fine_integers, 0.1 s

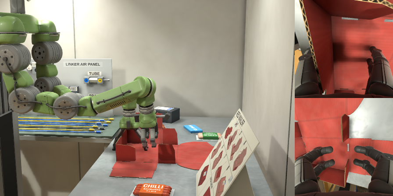R 611 -130 90, 9 27 -96, -5 -96 -28, 47, tips 18 -32 131, 18 32 131, -18 31 131, -18 -31 131. L 503 50 13, 2 0 -100, 100 -2 2, 126, tips 19 74 147, 18 -74 147, -18 -74 147, -18 74 147. Base. Camera 702 -1568 531, -7 98 -17, 100 7 -1
61138,-13004,9034,-28577,835,-1211,4722,1841,-3160,13102,1842,3162,13070,-1842,3134,13086,-1842,-3134,13065,50301,4966,1342,22392,21874,197,12610,1850,7375,14715,1842,-7362,14742,-1842,-7359,14698,-1842,7380,14695,0,0,0

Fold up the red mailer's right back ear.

58904,-17813,7892,-28454,784,-706,4706,1842,-3152,13104,1842,3125,13099,-1842,3145,13077,-1842,-3135,13133,49764,5057,-553,22692,22047,-402,11667,1850,6968,14817,1842,-7346,14610,-1842,-7369,14607,-1842,6969,14805,0,1,3
